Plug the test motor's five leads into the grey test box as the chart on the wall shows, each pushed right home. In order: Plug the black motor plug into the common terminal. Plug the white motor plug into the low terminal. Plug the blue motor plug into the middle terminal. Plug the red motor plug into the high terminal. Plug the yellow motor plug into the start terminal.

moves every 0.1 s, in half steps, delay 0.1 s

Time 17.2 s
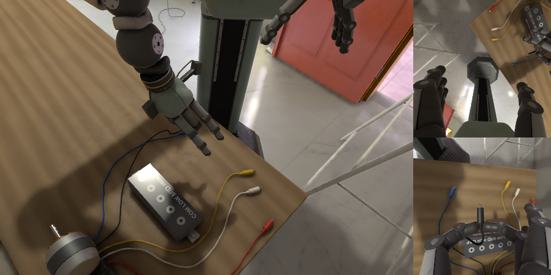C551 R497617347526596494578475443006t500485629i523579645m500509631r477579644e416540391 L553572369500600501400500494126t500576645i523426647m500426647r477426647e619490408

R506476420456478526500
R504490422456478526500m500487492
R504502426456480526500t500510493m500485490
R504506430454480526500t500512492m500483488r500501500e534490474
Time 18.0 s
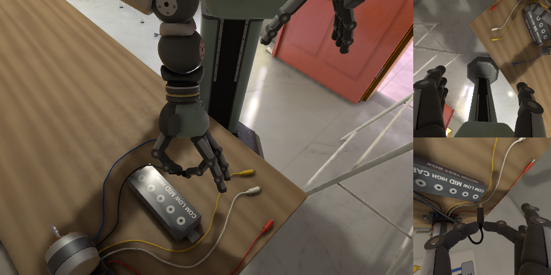C551 R498619314503578437598485487006t500485630i523578645m500509631r477578645e430536380 L553572369500600501400500494126t500576645i523426647m500426647r477426647e619490408

R502538456456478524500
R500546470458480522500
R498546484468486518500
R498538494480492512500
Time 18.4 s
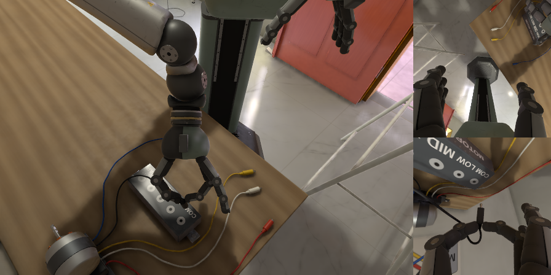C551 R498628307503559420600499502005t500484631i523578645m500507630r477578645e430545378 L553572369500600501400500494126t500576645i523426647m500426647r477426647e619490408

R500522500490496506500t500519487i500499500m500477483r500499501
R500506504496498500500t500517488m500479485
Rt500514491i500497501m500484490r500497502
Rt500512493i500498501m500487493r500498501
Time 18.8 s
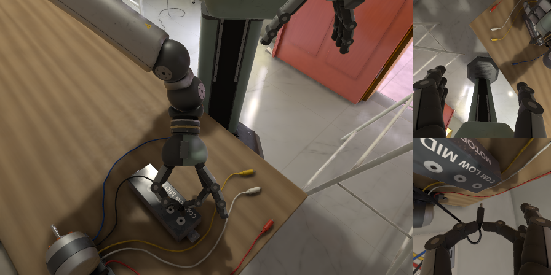C551 R498629307503557418600499504005t500484631i523576646m500508630r477576646e429547378 L553572369500600501400500494126t500576645i523426647m500426647r477426647e619490408

Ri500499500r500499500
Ri500501500r500501499
hold
R500498502
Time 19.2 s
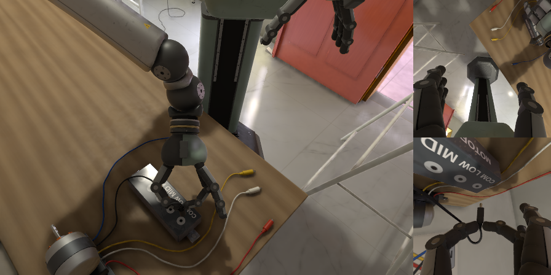C551 R498629307503557418600499504005t500485631i523577646m500508631r477576645e429547378 L553572369500600501400500494126t500576645i523426647m500426647r477426647e619490408

hold
hold
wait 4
R502506504498500504500
R502512504498500508500
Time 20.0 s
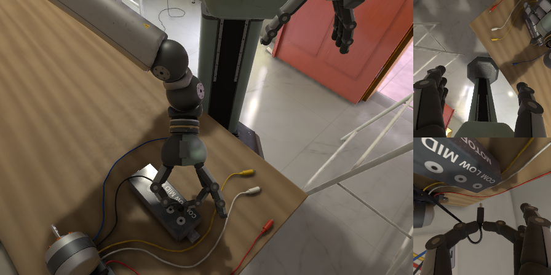C551 R498630307503557418600500504005t500485631i523577646m500508631r477577645e430547378 L553572369500600501400500494126t500576645i523426647m500426647r477426647e619490408

R502518506496500510500e522506486
R502518506496500510500e522508486
R500520506496500508500e518510486
R500518506498500506500
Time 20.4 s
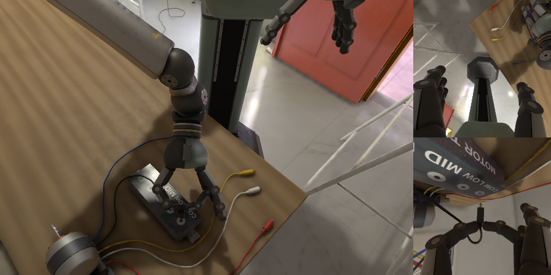C551 R498634308499555416600507504005t500485631i523577646m500508632r477577645e434549375 L553572369500600501400500494126t500576645i523426647m500426647r477426647e619490408

R500514504498500504500
R500512502
R502510502
R502508502
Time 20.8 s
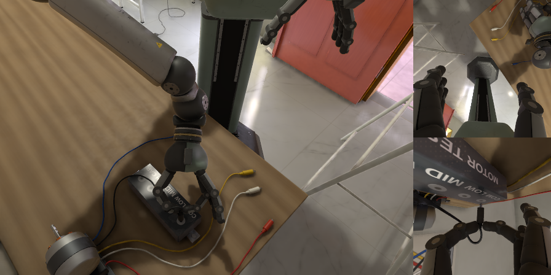C551 R498638308498554416600509503005t500485631i523577646m500508632r477577645e435551374 L553572369500600501400500494126t500576645i523426647m500426647r477426647e619490408

R502506502
R502504502e496512502
R500504504e490518506
Rt500513491i500501499m500483489r500501500e490516504
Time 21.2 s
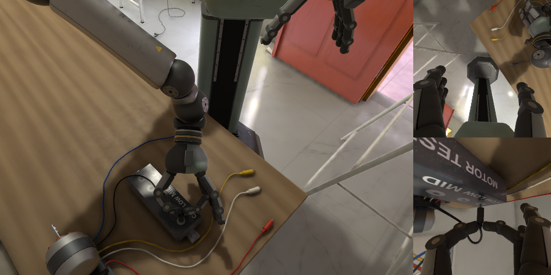C551 R498639308498554416600509504005t500485631i523577646m500508631r477577645e434553375 L553572369500600501400500494126t500576645i523426647m500426647r477426647e619490408

R500504502t500515490m500481487
Rt500516489m500478485
Rt500518487m500476482
Rt500519486m500474480
Rt500520485m500473479
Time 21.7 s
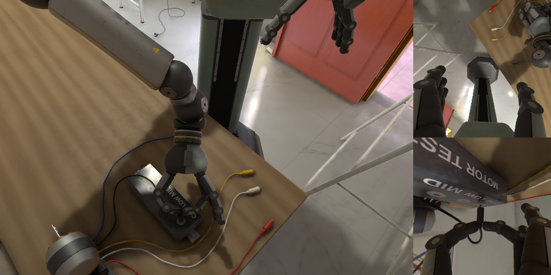C551 R498639308498554416600509504005t500485631i523578645m500508631r477578645e433554375 L553572369500600501400500494126t500576645i523426647m500426647r477426647e619490408

R500504502502500500500
R500508502
R502512504
R502514504
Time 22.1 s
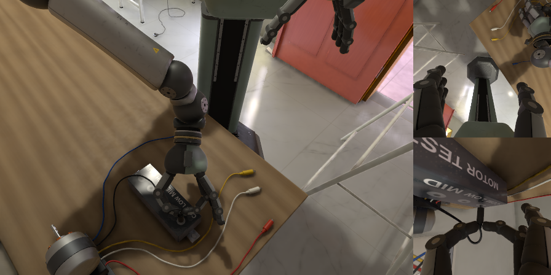C551 R498639308498554416600509503005t500485632i523578645m500508631r477578645e433554375 L553572369500600501400500494126t500576645i523426647m500426647r477426647e619490408

R500514504
R500512504
R500512504
hold
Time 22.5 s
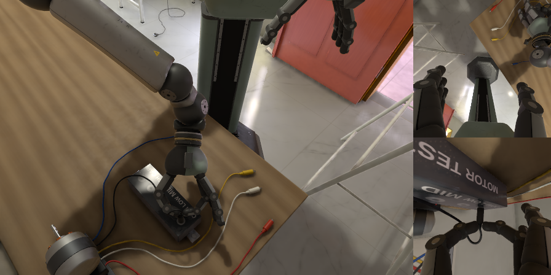C551 R498640308498554416600509503005t500485632i523578645m500508631r477578645e434555375 L553572369500600500400500494126t500576645i523426647m500426647r477426647e619490408

hold
hold
R500504504
R500498502
R500496502
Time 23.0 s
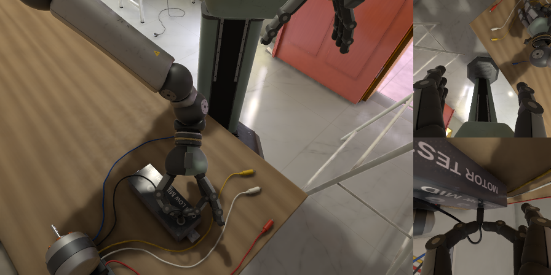C551 R498640308498554416600509504005t500485632i523578645m500508631r477578645e433555375 L553572369500600501400500494126t500576645i523426647m500426647r477426647e619490408

hold
Rt500518487i500499501m500478484r500498501
Rt500514490i500497502m500482489r500496501
Rt500512492i500497501m500486491r500497501
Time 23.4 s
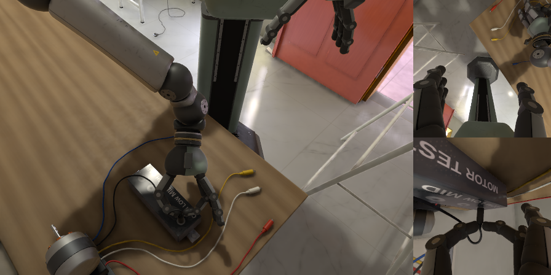C551 R498640308498555416600509504005t500485632i523577646m500508631r477576646e433555375 L553572369500600501400500494126t500576645i523426647m500426647r477426647e619490408

Ri500499500r500499500
Rt500511492i500503498m500488492r500504499
R500500502t500504495i500513493m500497496r500514493
R500498510t500498497i500518490m500507499r500516492
R502494524t500495498i500520488m500510500r500518489
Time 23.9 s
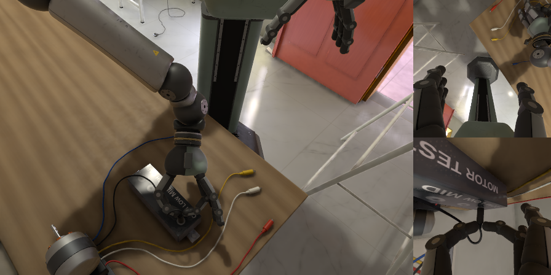C551 R498641308498554416600509504006t500485631i523582643m500509630r477583643e433555375 L553572369500600501400500494126t500576645i523426647m500426647r477426647e619490408

R506490536506506494500t500494499i500516489m500511501r500515490e494520504
R510488542516514484500m500506501r500511491e496534502
R512486536526522476500t500498500i500505496m500502500e506530494
R514486526530526472500e516510490
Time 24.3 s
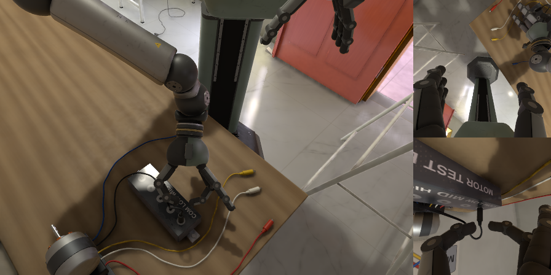C551 R499639315498561421600501498020t500480629i523601631m500518631r477600631e432560376 L553572369500600501400500494126t500576645i523426647m500426647r477426647e619490408

R520488516532528470500i500501499e520496488
R526490512534528470500r500501499e520488486
R528490508532528470500
R528490504532528470500
